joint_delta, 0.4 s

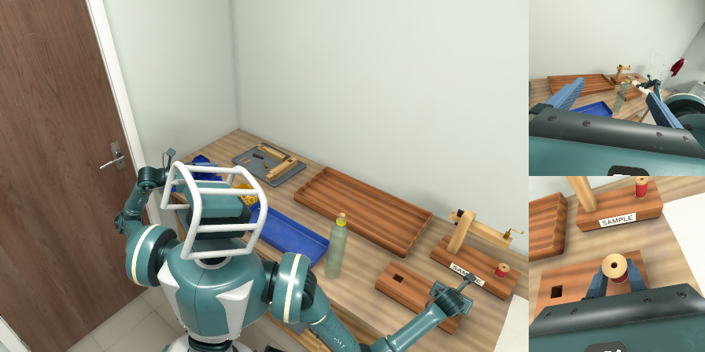R joints -12 39 68 99 -129 81 -20, 303 -704 933, 69 -32 -65, -43 -90 -1, 32. L joints 55 45 2 143 -83 67 25, 303 103 1261, 41 -91 -7, -91 -41 6, 110. Torso joints 354. Base. Camera -516 -300 1944, 76 22 -61, 27 -96 -1

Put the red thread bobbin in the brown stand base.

R496490499499499491493468 B500500500
